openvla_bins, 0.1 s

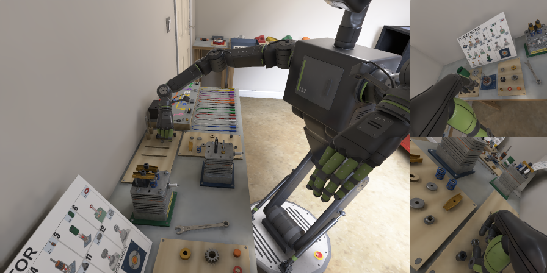R -165 14 1118, -2 86 51, 12 51 -85, 12, tips 17 28 106, 18 66 107, 6 44 74, -10 40 66, -21 39 60. L 252 77 451, -2 83 56, 90 -23 36, 96, tips 15 12 123, 21 -106 124, 4 -106 125, -13 -107 122, -28 -104 102. Base. Camera 652, 2 -83 -56

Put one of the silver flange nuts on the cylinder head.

128 131 130 128 128 128 32 128 128 128 128 128 128 128 128 128 128 128 128 128 128 128 128 128 128 128 128 128 255 128 128 128 128 128 128 128 128 128 128 128 128 128 128 128 128 128 128
